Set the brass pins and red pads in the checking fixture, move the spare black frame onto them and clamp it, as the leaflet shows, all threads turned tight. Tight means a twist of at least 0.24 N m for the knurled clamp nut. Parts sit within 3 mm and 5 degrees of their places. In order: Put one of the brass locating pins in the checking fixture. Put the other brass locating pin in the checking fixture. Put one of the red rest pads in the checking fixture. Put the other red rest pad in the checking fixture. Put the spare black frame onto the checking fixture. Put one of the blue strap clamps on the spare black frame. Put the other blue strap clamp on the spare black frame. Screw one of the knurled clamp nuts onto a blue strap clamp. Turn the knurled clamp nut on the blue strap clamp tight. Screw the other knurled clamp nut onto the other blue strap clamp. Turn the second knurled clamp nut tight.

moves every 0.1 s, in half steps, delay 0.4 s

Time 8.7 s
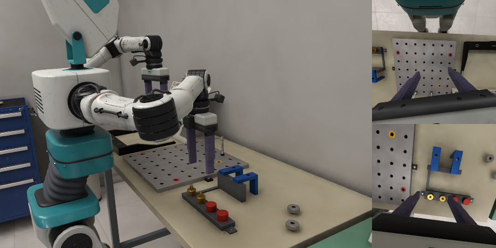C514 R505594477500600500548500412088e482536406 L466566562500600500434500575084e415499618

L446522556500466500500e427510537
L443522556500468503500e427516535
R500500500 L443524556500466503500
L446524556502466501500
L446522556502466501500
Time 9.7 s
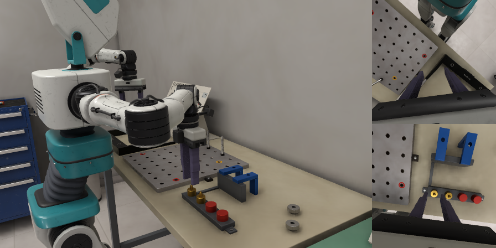C514 R498603476500600500548500412042e478538403 L435578594500600500402500519068e376509641

L443522556500466503500
L443524556500466503500
L446524556502466501500
L448522553502468501500
L451518550502470501500
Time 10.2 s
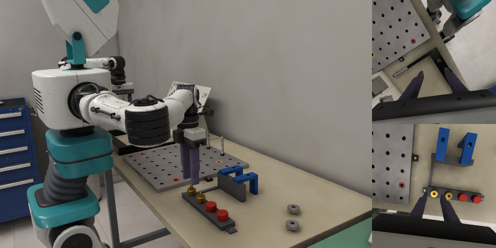C514 R498603476500600500548500412042e478538403 L419585609501600500401501486068e351522643

L463514539502478501500
L478510526502486501500
L489504512502492501500
hold
hold
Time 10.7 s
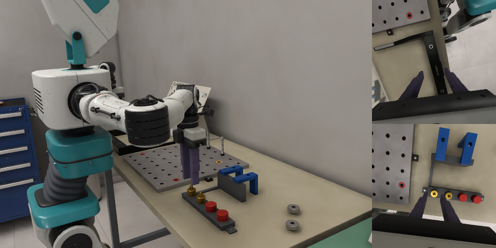C514 R498603476500600500548500412042e478538403 L404591624501600499410500456068e331538636

R500512500
R500526500
R500536500
R501538498
R500534500
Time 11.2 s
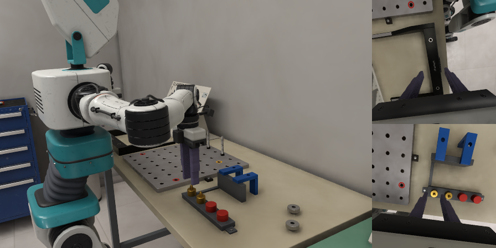C514 R498603476500600500548500412042e478538403 L401592627500600500414500450068e328541634

R500526500
R500514500500500500500
R500504500
hold
R500500500500500500460
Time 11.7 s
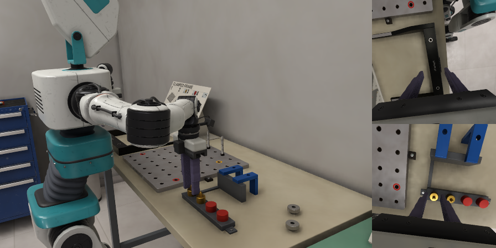C514 R498612476500600500548500412042e479538403 L401592627500600500414500450068e328541634

R500500500500500500460
R500500500500500500460
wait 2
R500500500500500500490
R500500500500500500490
R500500500500500500490
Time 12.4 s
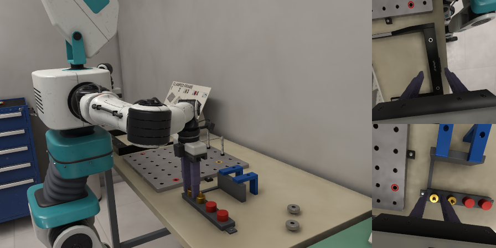C514 R498614476500600500548500412032e479539404 L401592627500600500414500450068e328541634

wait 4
R500482500
R502458501
R501432508
R500418521
R501436557
R502466589
R503486606e586468594
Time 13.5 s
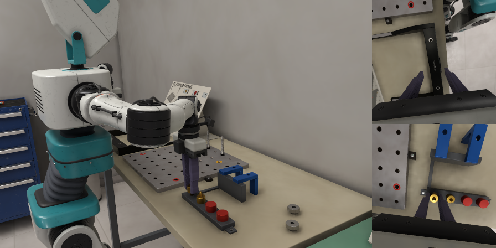C514 R498610476500600500548500412027e478538403 L401592627500600500414500450068e328541634

R503496609e575470600
R503498609
R501502608
R503500609
R502500610
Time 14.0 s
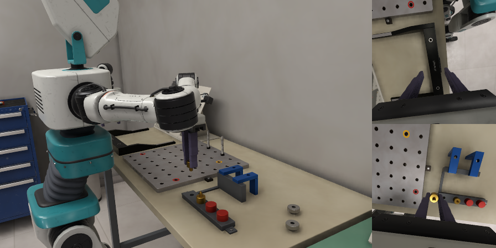C514 R498596493500600499548499412027e495533419 L401592627500600500414500450068e328541634

R502500610
R503500609e514494603
R504500607e505492600
R504500607e497494604
R503500609
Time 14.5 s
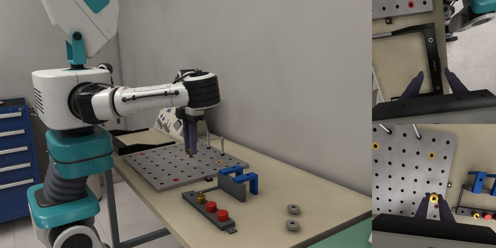C514 R499596523500600499548499412027e509529450 L401592627500600500414500450068e328541634

R503502609
R506504609
R507508604
R506518593
R504528581
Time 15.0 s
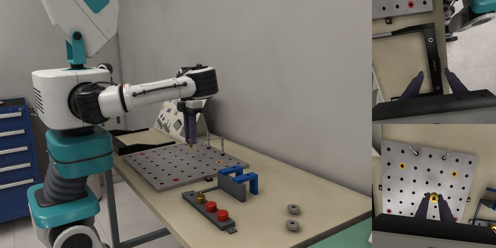C514 R499596554499600499548499412027e509527480 L401592627500600500414500450068e328541634

R505538571
R505544561
R506540548
R505530534
R505516518
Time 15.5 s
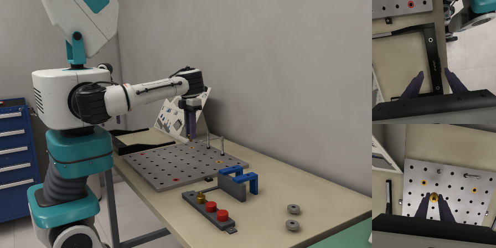C514 R499600581499600499548499412027e500531506 L401592627500600500414500450068e328541634

hold
hold
hold
hold
hold
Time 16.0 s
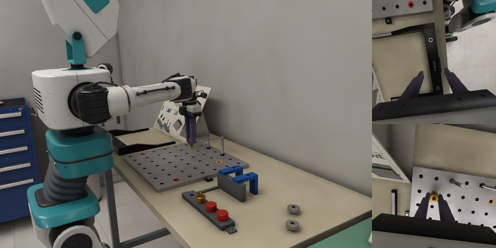C514 R500609592500600500548500412027e491537518 L401592627500600500413500450068e328541634

R501506498
R501514498
R500518500
R500518500
R500518500
R500514500
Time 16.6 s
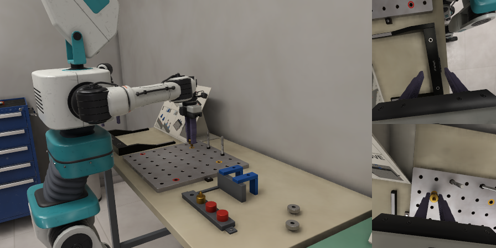C514 R500609592500600500548500412027e492537518 L401592627500600500414500450068e328541634

hold
hold
R500502500500500500515
hold
hold
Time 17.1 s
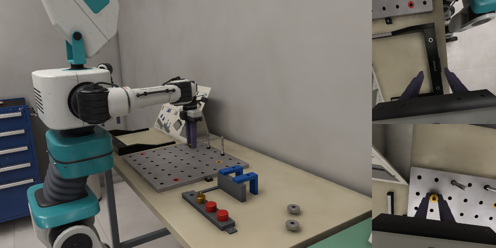C514 R500614592500600500548500412027e491539518 L401592627500600500414500450068e328541634

hold
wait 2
R500496500
R500482500
R501460498
R501434493
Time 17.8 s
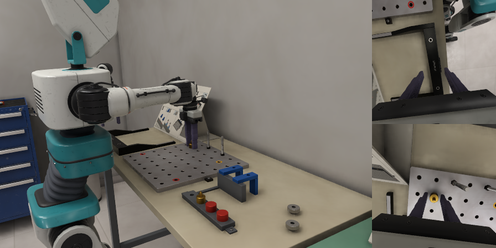C514 R500614592500600500548500412042e491540518 L401592627500600500414500450068e328541634

R500420482
R501436450
R502462416
R505484398
R504496392
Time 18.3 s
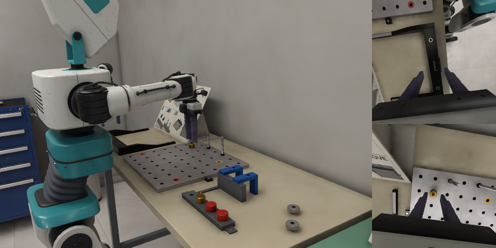C514 R500603591500600500548500412042e492535517 L401592627500600500414500450068e328541634

R503500391e537488397
R503500391e528492395
R503502391e520498398
R503502394
R503502394
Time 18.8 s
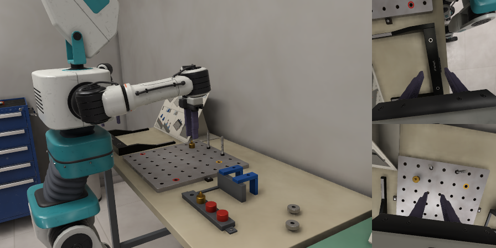C514 R501596567501600501548500412042e505529494 L401592627500600500414500450068e328541634

R503502391
R503502391
R504502392
R504500392
R504500392
